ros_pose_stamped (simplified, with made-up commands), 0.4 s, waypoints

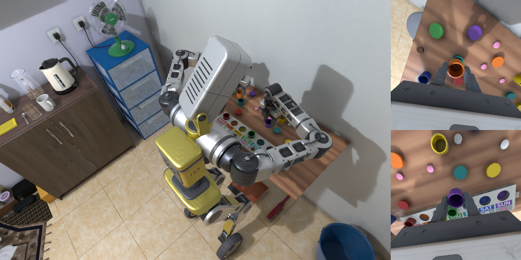R 418 -33 94, 1 0 -100, -8 -100 0, 37. L 475 228 92, 10 3 -99, 31 -95 0, 37. Base. Camera -236 -494 1047, 29 56 -78, 78 -61 -15
right_pose: {position: {x: 0.4185, y: -0.0325, z: 0.0939}, orientation: {x: -0.999, y: 0.040, z: -0.004, w: 0.002}}
right_gripper: {position: 0.0370}
left_pose: {position: {x: 0.4755, y: 0.2280, z: 0.0920}, orientation: {x: -0.986, y: -0.159, z: -0.052, w: 0.008}}
left_gripper: {position: 0.0372}
base: {forward: 0.0000, left: 0.0000, turn_left: 0.000}

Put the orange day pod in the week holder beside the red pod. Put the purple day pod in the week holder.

right_pose: {position: {x: 0.3535, y: -0.1578, z: 0.0857}, orientation: {x: -0.999, y: 0.040, z: 0.000, w: 0.000}}
right_gripper: {position: 0.0342}
left_pose: {position: {x: 0.3541, y: 0.1457, z: 0.0853}, orientation: {x: -0.986, y: -0.159, z: -0.049, w: 0.007}}
left_gripper: {position: 0.0339}
